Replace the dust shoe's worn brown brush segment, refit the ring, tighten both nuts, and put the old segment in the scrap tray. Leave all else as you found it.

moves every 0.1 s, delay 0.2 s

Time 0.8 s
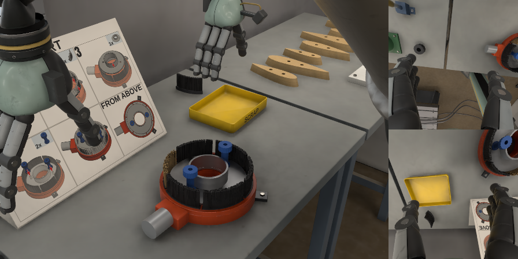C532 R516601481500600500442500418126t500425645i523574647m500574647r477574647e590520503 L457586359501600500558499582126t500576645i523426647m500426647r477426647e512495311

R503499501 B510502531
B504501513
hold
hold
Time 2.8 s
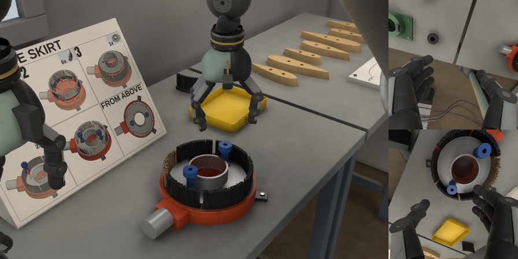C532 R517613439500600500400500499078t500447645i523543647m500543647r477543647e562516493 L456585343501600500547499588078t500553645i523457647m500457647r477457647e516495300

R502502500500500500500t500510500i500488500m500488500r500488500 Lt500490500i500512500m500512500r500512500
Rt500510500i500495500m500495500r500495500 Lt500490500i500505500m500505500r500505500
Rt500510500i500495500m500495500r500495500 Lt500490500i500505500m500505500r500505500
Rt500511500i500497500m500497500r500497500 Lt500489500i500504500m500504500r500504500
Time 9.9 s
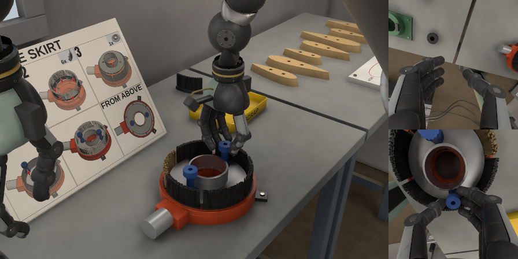C532 R518628440500600500444500583027t500477646i523516646m500522647r477516646e560505480 L456585343501600500547499588033t500527645i523476647m500476647r477476647e517495299

R501499500500555500500t500495500i500507501m500502500r500507501
R501499501501556500500t500499500e497511508
R501500501501555500500
R501500500501555501500
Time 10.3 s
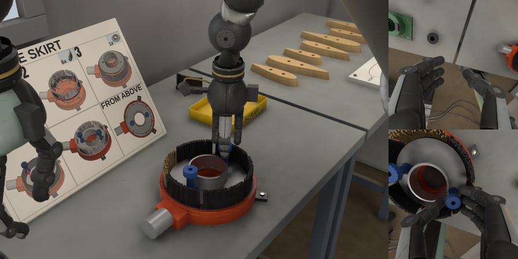C532 R518627440500600500523500597035t500473645i523522646m500525647r477522646e559510485 L456585343501600500547499588033t500527645i523476647m500476647r477476647e517495299

R502499499501555501500i500501500r500501500e498511507
R502499500500555500500
R501499500500555500500
R501500500501555500500e497511505
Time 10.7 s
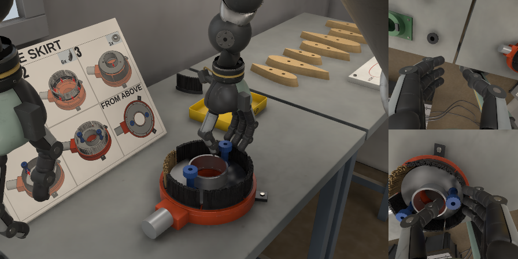C532 R518628440500600500587500549035t500473645i523524647m500525647r477524647e558515488 L456585343501600500547499588033t500527645i523476647m500476647r477476647e517495299

R501500500501555500500
R502500500501555500500
R502499500500555501500e499510506
R501499501500554501500
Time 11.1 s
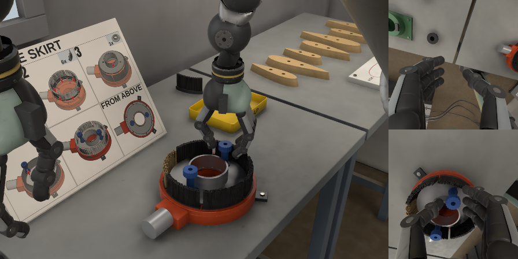C532 R518628440500600500591500459035t500473645i523525647m500525647r477525647e557521492 L456585343501600500547499588033t500527645i523476647m500476647r477476647e517495299

R501499501500555500500
R502500500500555500500
R501499500501555500500e498509503
R501499500501554500500
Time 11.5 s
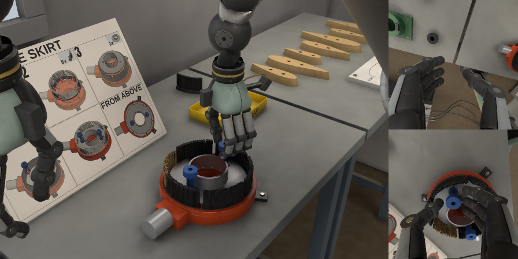C532 R518628440500600500542500409035t500473645i523525647m500525647r477525647e557525494 L456585343501600500547499588033t500527645i523476647m500476647r477476647e517495299

R501499500500555500500e499504501
R502500500500555500500e500498499
R502499501500555500500
R502499500500555500500e500502500
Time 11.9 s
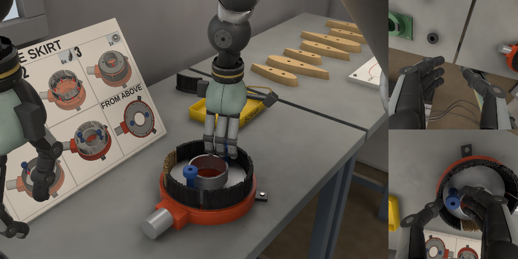C532 R518628440500600500462500408035t500473645i523525647m500525647r477525647e557528495 L456585343501600500547499588033t500527645i523476647m500476647r477476647e517494299

R501500501501555500500e499497497
R501499501501555500500e499500499
R501499500500542501500
R502500500500521501500
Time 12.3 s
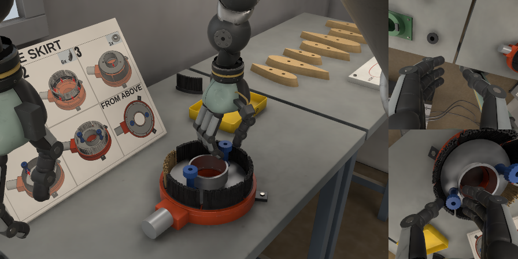C532 R518628440501600500406501466035t500473645i523525647m500525647r477525647e557527495 L456585343501600500547499588033t500527645i523476647m500476647r477476647e517495299

hold
hold
R501499500
Rt500504500i500497500m500496500r500496500
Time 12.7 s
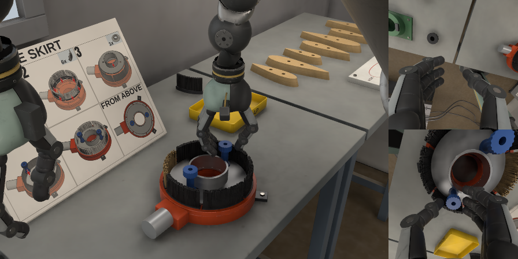C532 R518628440500600500400500505035t500473645i523525647m500525647r477525647e557529496 L456585343501600500547499588033t500527645i523476647m500476647r477476647e517494299

R501499500500499500500t500505500i500495500m500494500r500495500
R501500501500498500500t500505500i500495500m500494500r500495500
R501500501500496500500t500505500i500495500m500495500r500495500
R502499501500489500500t500502499i500499500m500498499r500499500
R502499500500477500500t500506498i500498499m500496498r500498499
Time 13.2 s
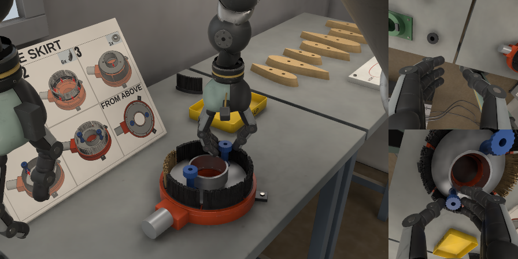C532 R518628440500600500400500503026t500477645i523521647m500521647r477521647e557529496 L456585343501600500547499588033t500527645i523476647m500476647r477476647e517495299

R502500500499465500500t500510496i500496498m500494497r500496498e500492495
R501499500499455500500t500511496m500492497
R501499500500449500500t500511496i500496499m500491498r500495499
R501499500500448500500e500490494
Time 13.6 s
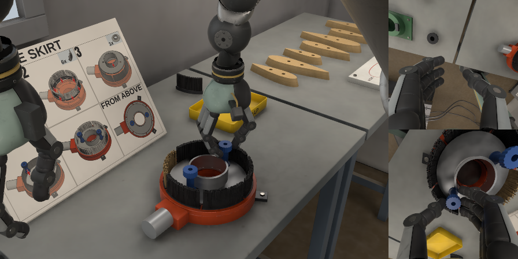C532 R518628440500600500404500471023t500479644i523518646m500520647r477518646e557527495 L456585343501600500547499588033t500527645i523476647m500476647r477476647e517495299

R501499500499447500500t500510497i500498500
R501499499499448500500t500510497i500498500m500489497
R501499499499448500500e500489493
R502499499500448500500t500511497r500499500
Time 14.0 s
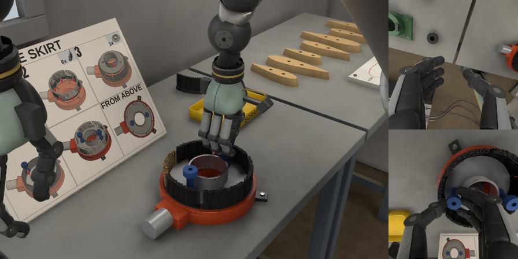C532 R518628440500600500452500412022t500480644i523514645m500521647r477513645e558523493 L456585343501600500547499588033t500527645i523476647m500476647r477476647e517495299

R502499500500447500500
R502499500500447500500i500499500e501489492
R502499500499448500500t500511496
R503499500499447500500t500510497i500501500
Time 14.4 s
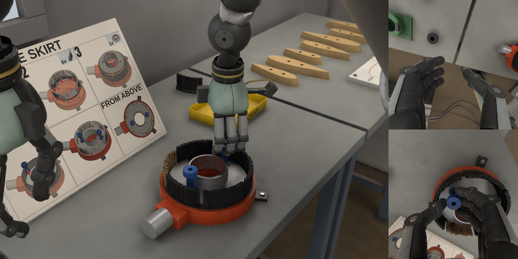C532 R518628440500600500528500404022t500480644i523513645m500520647r477512645e558518490 L456585343501600500547499588033t500527645i523476647m500476647r477476647e517495299

R503499500500447500500t500508497m500491497r500501500e500489491
R503499500500448500500t500507498m500492498
R503499500500448500500i500501501m500491498r500502501e500489489
R503500500500448500500
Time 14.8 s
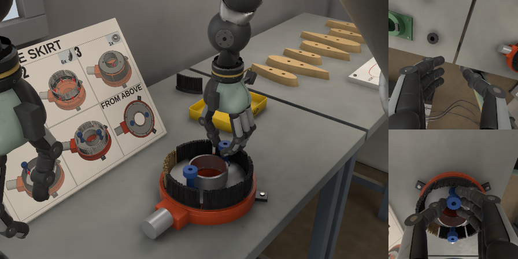C532 R517628440500600500588500452022t500480645i523513645m500520647r477512645e559513487 L456585343501600500547499588033t500527645i523476647m500476647r477476647e517495299

R503500501500447500500t500508497
R503499501499448499500e501490489
R502500501499448499500t500506498i500501500m500493498
R502500501500447500500r500501500
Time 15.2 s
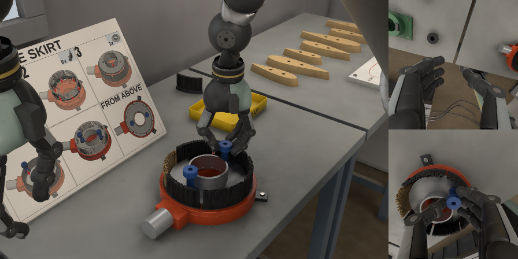C532 R518627440499600500596501529022t500480645i523514646m500520647r477514646e559508483 L456585343501600500547499588033t500527645i523476647m500476647r477476647e517494299

R502499501500447500500t500505499e500499499
R502500502499447500500i500501500
R502500502499448500500t500506498m500492497e499503503
R502499501500447500500
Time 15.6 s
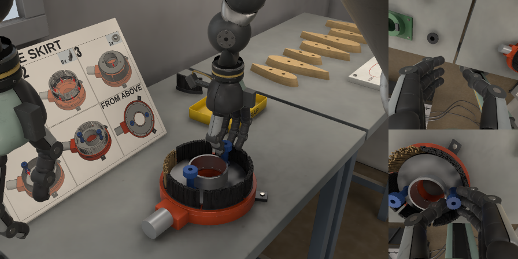C532 R518627439500600500547500588023t500480645i523515646m500520647r477514646e559505479 L456585343501600500547499588033t500527645i523476647m500476647r477476647e517495299

R502500501500448500500m500493498e499502502
R501500501499447500500t500507498i500499500
R501499501499448500500t500509497m500492498r500499500
R501499501500448500500i500498499m500491497r500498499
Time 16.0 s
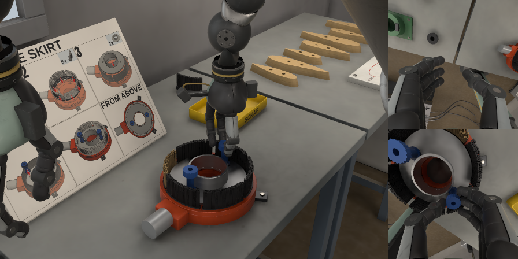C532 R518627440500600500471500596023t500479645i523516646m500520647r477515646e559505480 L456585343501600500547499588033t500527645i523476647m500476647r477476647e517494299

R501500501500459500500
R501499501500480500500t500509497m500490497
hold
Rt500510497i500499500
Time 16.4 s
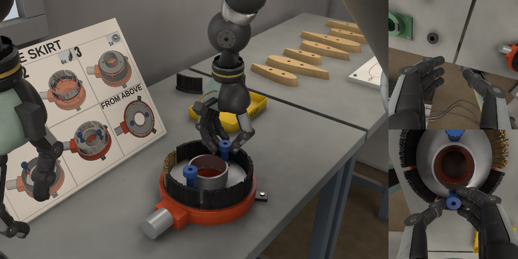C532 R518627440500600500415500553022t500480645i523514645m500520647r477514645e560503476 L456585343501600500547499588033t500527645i523476647m500476647r477476647e517495299

hold
R501500501500503501500t500505499m500495499
R501500501500509501500t500499500i500501500m500499500
R501499501500520500500m500501500r500501500
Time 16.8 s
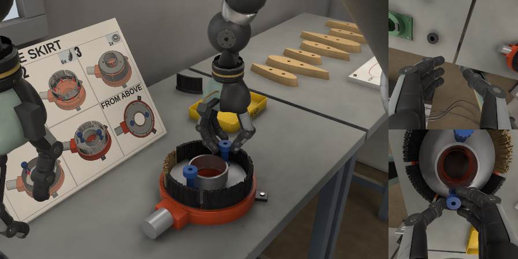C532 R518627440500600500413500548022t500480645i523513645m500520647r477513645e560502476 L456585343501600500547499588033t500527645i523476647m500476647r477476647e517495299

R501500501500534500500t500499500i500502500
R501500500500545500500t500499500i500502500m500501500r500502500
R501499500500552501500i500502500m500501500r500502500
R501499500500554501500t500496499i500506500m500505499r500506500
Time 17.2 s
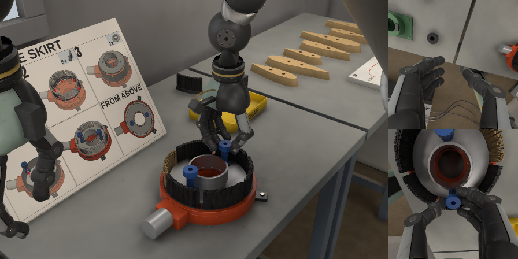C532 R518627440500600500431500572025t500478645i523514645m500521647r477514645e560504478 L456585343501600500547499588033t500527645i523476647m500476647r477476647e517495299

R501499500501555500500t500494499i500508501m500504499r500508501e497511508
R501499500501555500500i500508501r500508501
R502500500500555500500t500498500i500505501m500501500r500506501
R502500500500555500500i500503501e498511509
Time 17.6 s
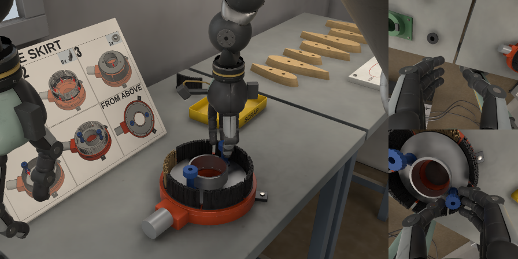C532 R518627440500600500503500600032t500475645i523519645m500524647r477519645e559509484 L456585343501600500547499588033t500527645i523476647m500476647r477476647e517495299

R501499500500554500500r500502501
R501499500501555500500
R501500500501555500500
R501499500501555500500e498511506
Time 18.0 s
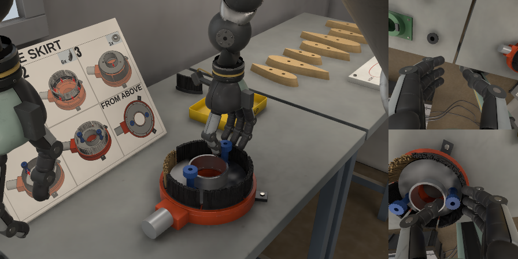C532 R518627440500600499576500566035t500473645i523524646m500525647r477524646e559514488 L456585343501600500547499588033t500527645i523476647m500476647r477476647e517494299

R502499501501555500500
R502499500500555500500
R501500500500555501500e498511505
R501500501501555500500
